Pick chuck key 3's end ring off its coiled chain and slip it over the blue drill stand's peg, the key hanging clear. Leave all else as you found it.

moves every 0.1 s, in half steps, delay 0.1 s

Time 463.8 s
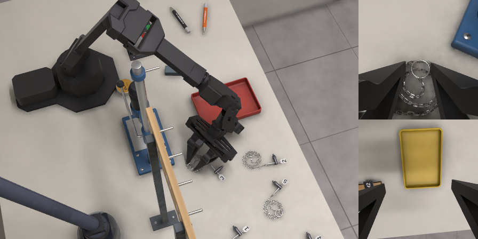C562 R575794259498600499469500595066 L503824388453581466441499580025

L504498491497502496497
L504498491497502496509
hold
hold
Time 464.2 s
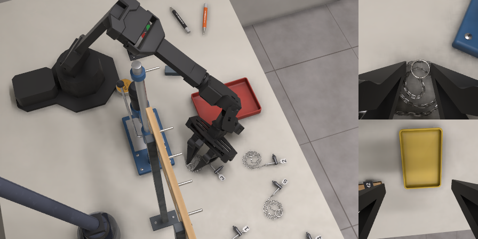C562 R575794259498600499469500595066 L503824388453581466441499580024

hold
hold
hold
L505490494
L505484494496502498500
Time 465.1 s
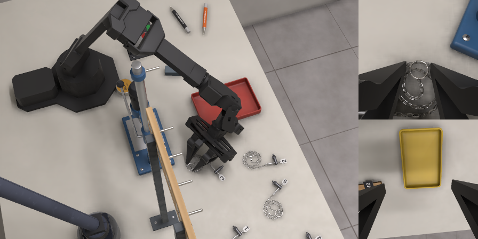C562 R575794259498600499469500595066 L502824388452581466441499581024

L501498494
L503496495498500499500
hold
hold
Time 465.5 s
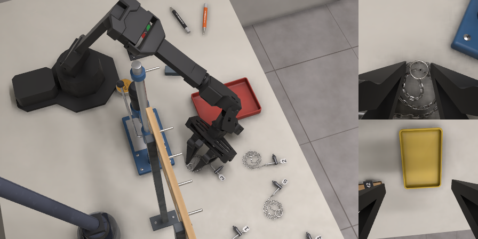C562 R575794259498600499469500595066 L502824388451581466441498581024

L501490494
L499486493497502501500
L498490495
L498494495
L501496494498500499500
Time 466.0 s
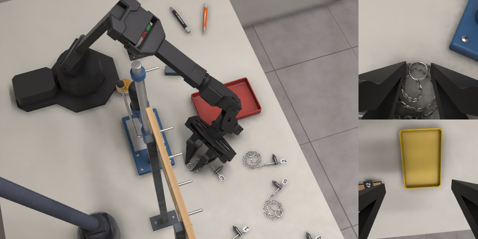C562 R575794259498600499469500595066 L501824388450580466441498581024

hold
hold
L503494495498500499497
L503494495498500499496
hold
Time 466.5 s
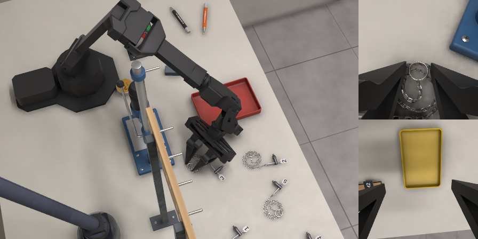C562 R575794259498600499469500595066 L501824388450580466441498581021

L503494495498500499497
hold
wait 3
L512476494497498496496
L519460493495496493500
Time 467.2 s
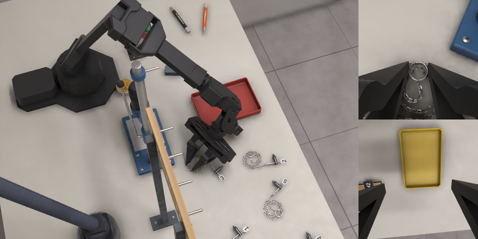C562 R575794259498600499469500595066 L501824387450580466441498581019

L528440491492490494500
L540418486488482492500
L549396486485472495500
L553382486483466498500
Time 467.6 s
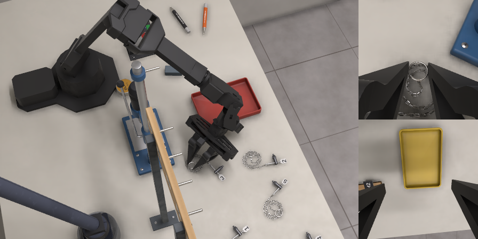C562 R575794259498600499469500595066 L504819386452578460435499576019

L556368485481460502500
L557356483477454507500
L558342481475450510500
L557332478471448515500
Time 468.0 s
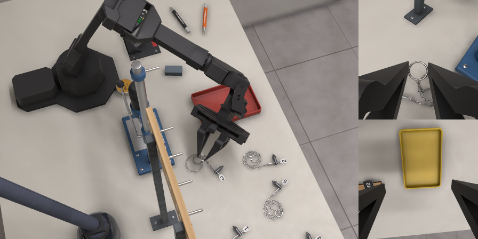C562 R575794259498600499469500595066 L511802384458571444419498558019

L554324479468448520500
L548318483464450525500
L542316487461452530500
L536312490459454534500
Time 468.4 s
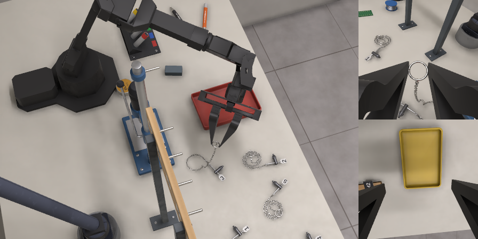C562 R575794259498600499469500595066 L518781382466555423406489533019

L528308493459460538500
L520304496458466542500
L509310500459472545500
L503320504458478546500
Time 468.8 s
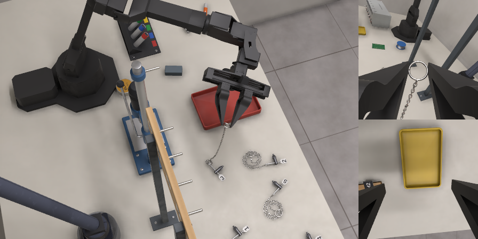C562 R575794259498600499469500595066 L522757380473530409407467517019

L497330507458484546500
L491338509460488547500
L481354516463494549500
L473368525465500550500
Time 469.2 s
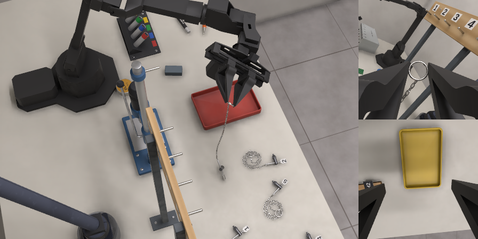C562 R575794259498600499469500595066 L522737381475503403421442518019

L460386536470508550500
L452404550473512547500
L446420556477516542500
L445434560482518538500
